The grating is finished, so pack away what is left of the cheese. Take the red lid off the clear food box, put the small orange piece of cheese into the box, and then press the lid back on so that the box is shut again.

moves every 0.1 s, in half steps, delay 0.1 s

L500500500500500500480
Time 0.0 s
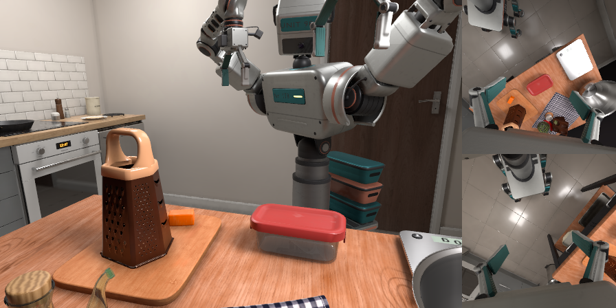C513 R499498517500600500542500409144e475453595 L552483405500600500542500409144e624443441

L493510496500504500500
L482526487500512500500
L468546475500522500500
L457562463500534500500
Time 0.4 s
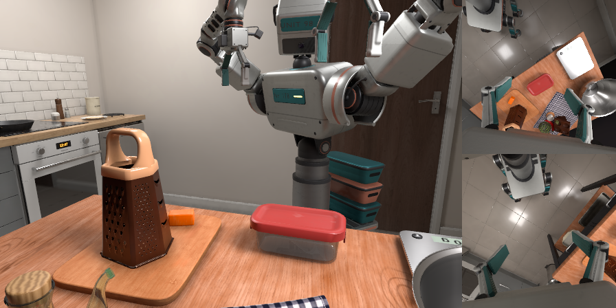C513 R500498517500600500542500409144e475453595 L550486403500600500537500407124e622444439

L452570460500540500500
L452570460500544500500
L454568464500546500500
L456564465499546502500
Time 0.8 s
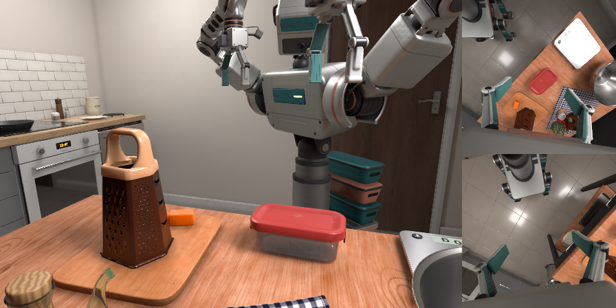C513 R499498517500600500542500409144e475453595 L543496398501600500518500402124e618447434

L456564465499546502500
L455564462499546502500
L453568461499546502500
L452570460499546502500
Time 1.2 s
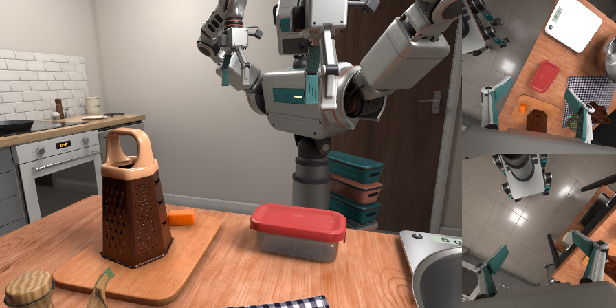C513 R500498517500600500542500409144e475453595 L536506392501600500491500400124e612451429

L451570462499542502500
L454566464500536500500
L465550473500526500500
L480530483
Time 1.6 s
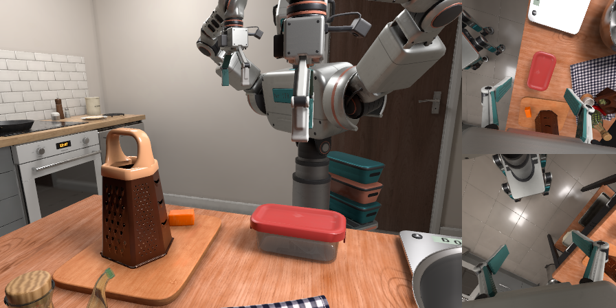C513 R499498517500600500542500409144e475453595 L527518385501600500467501406124e602456424

hold
hold
hold
hold
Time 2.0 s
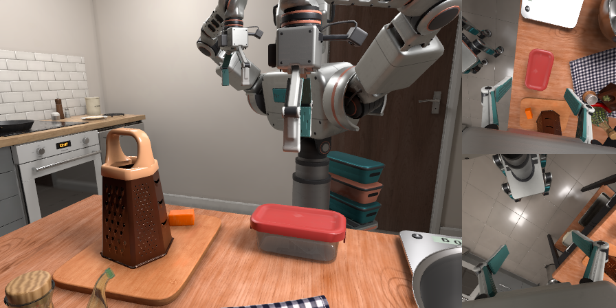C513 R500498517500600500542500409144e475453595 L527520384500600500465500406124e601457424

R498504499 L500502500
R498514499501500498500e497506501 L498514499e497506501
R494532498e491518499 L497534498501500498500e490510505
R492554497502500497500e482534498 L495558497e481518507
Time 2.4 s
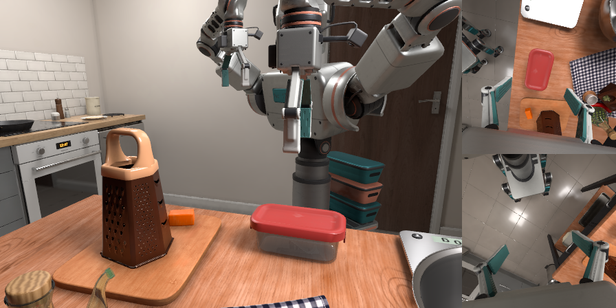C513 R500499517501600500542500409144e475453595 L526521384500600500465500406124e601457423

R490570496e473550495 L494574498502500497500e480526509
R495572497e468556491 L496576500e484534507
R498566499501500498500e466558490 L498568499501500498500e488538504
R500560500e468556491 L500560500e492538505
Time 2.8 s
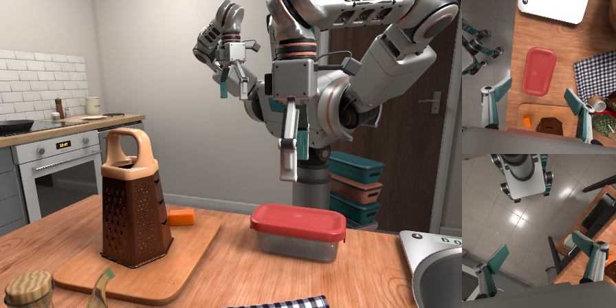C513 R498510516502600501542500409144e471460594 L525533384502600501465502407124e598461424

R500554500e469554490 L500554500e494538506
R502552501500500500500e469554490 L502552501500500500500e496536510
R502548501e471552489 L503544502499500502500e499534513
R498548499501500498500e469556485 L506530502e501528522
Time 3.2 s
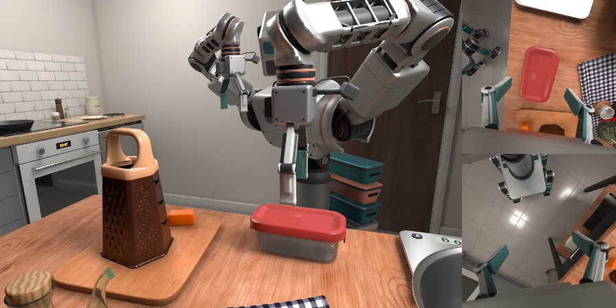C513 R498519516503600501542500409144e466470592 L525542384502600501465501407124e597468425

R497534498e477542488 L505508503498500503500e503512525
L503496502e502500520
L503492502e501494513
Le498494503
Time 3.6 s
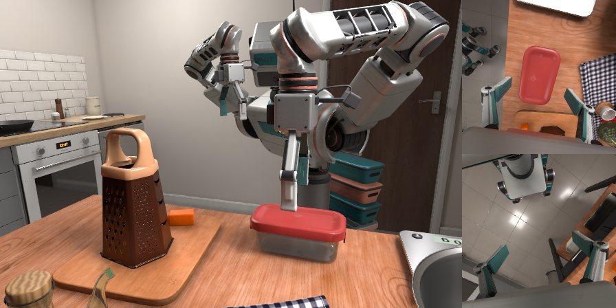C513 R497524516503600502542500409144e462477590 L526544384500600500464500407124e598471429

hold
hold
hold
hold
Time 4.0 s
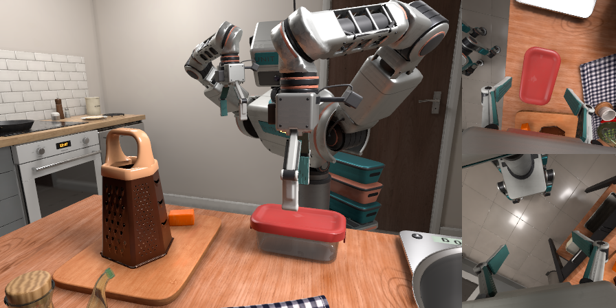C513 R498525516503600502542500409144e462477590 L526544384500600500465500406124e598470429

hold
hold
hold
hold
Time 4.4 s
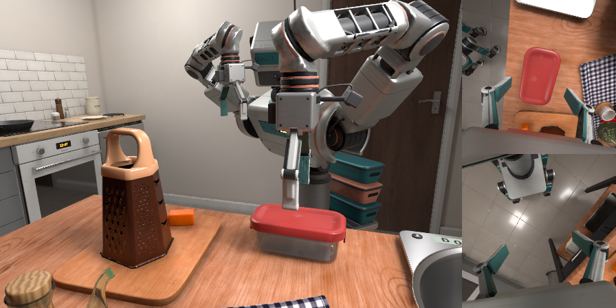C513 R498525516503600502542500409144e462477590 L526544384500600500465500406124e597470429

R490506482495508490466 L502518501501500503492e511516486
R480514464491518480500 L502538501e521532473
R471520449488526471500 L502560501e523540467
R470520443485528467500 L500564500500498500500e515536472
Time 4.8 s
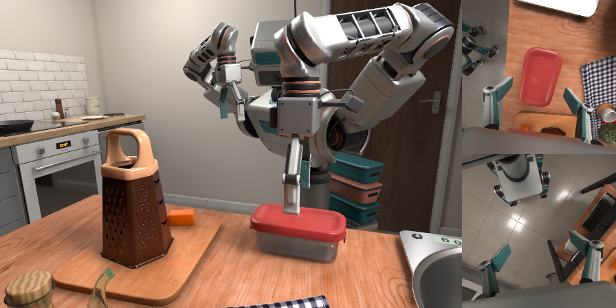C513 R496526513509600498537495407124e460479590 L527547385499600500465500406116e599472427

R473516445482530465500 L502550501
R475516449482532465500 L502536501
R475516449483532463500 L500522500
R477516450483532463500 L500514500500500500471
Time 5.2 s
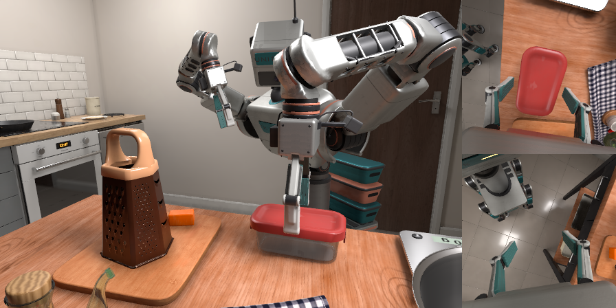C513 R492528504527595486518481404110e452491589 L527555385499600500465500406116e601477424

R478514453483532463500
R477514455483532463500
R478512456481532462500
R478512456481532462500
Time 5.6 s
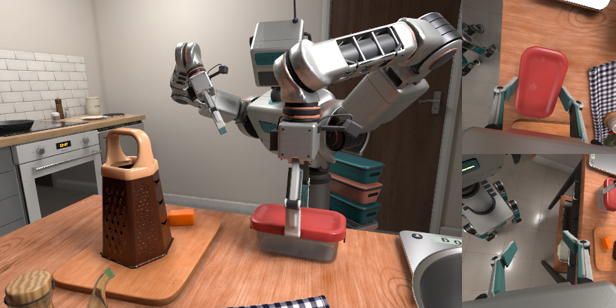C513 R488531496542586472496471404110e444503591 L527556385499600500465500406097e601477423

R479512458483532463500
R479512458482532465500 L500498500
R479512458482532465500 L500478500500502500500
R477510457482532465500 L499452502500506500500
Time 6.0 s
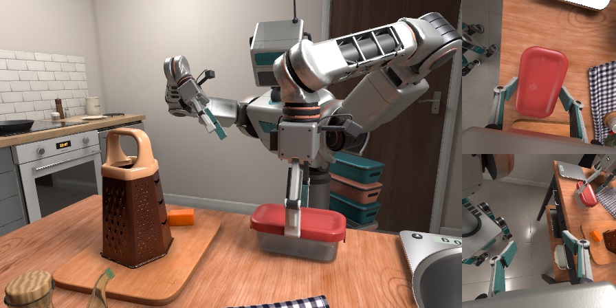C513 R484533489552573455473465411110e439517594 L527556385499600500465500406097e601477423

R477510457483532463500 L489418507500518500500
R478510460483532463500 L476398516500530500500e477472521
R478512460481532462500 L450406530500540500500e462478512
R476512459481532462500 L429430545501544498500e452492498
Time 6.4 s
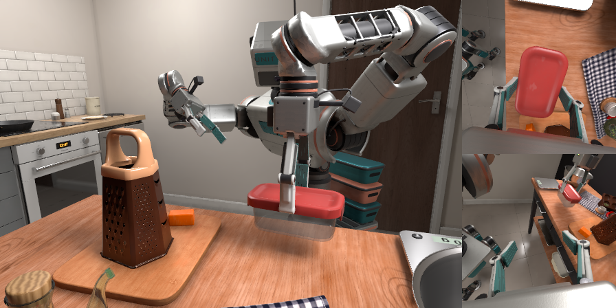C513 R481534482555557439450464421110e436531597 L525543386499600500455500410097e600473426

R476510456481532462500 L415458553500546500500e443500490
R476510456483530463500 L410480557500548500500e439504488
R476512456483532463500 L410492557500548500500e439510485
R476512456482532465500 L407498557500548500500e436510488
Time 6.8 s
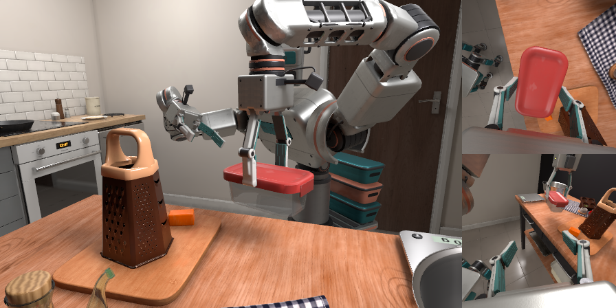C513 R476536474553537423428471437110e436549600 L510536395500600500431500427097e588473425

R474512455482532465500 L409498558502548501500e434516485
R472512454482532465500 L407500557501548503500e429516489
R472512451483532463500 L403500560501548503500e426520489
R473514450481532462500 L400500562501548503500e417522493
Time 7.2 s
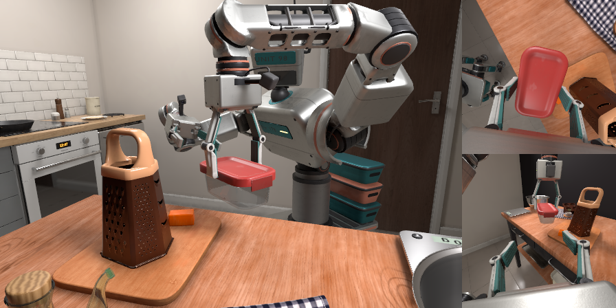C513 R472538468544522413415480451110e438559601 L497536404500600500416500446097e580474424

R471516444481532462500 L398500564499544502500e413524495
R473520438482530465500 L406500559500540500500e417528497
R480528426487526473500 L424500549502530501500e431522501
R489534420491518480500 L445500534502520501500e450518501
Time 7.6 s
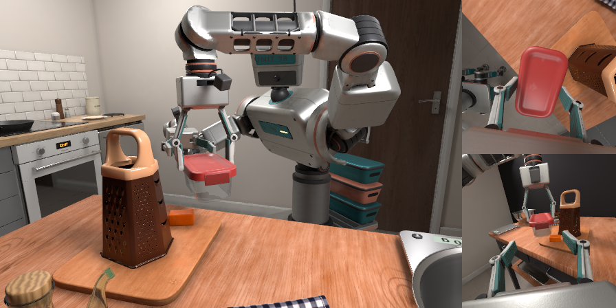C513 R468541459532505405405495468110e443571598 L481536414500600499405500468097e566478423

R501534427495510490500 L468500520e474512500
R505526444
R507518467
hold
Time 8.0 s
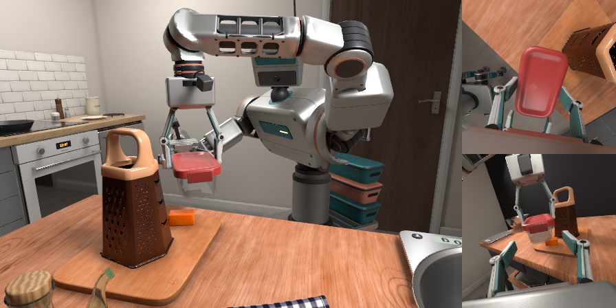C513 R467546448526500403403500474110e449577590 L475536417500600500403500474097e559480424

R502504494500502500500 L500500500
hold
R500500500
hold
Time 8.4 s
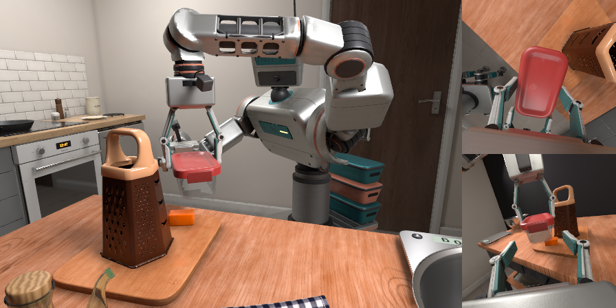C513 R468547446525500403403500475110e450577588 L475536417500600500403500474097e559480424

hold
R503500483
R509500463
R518500433
R524500413
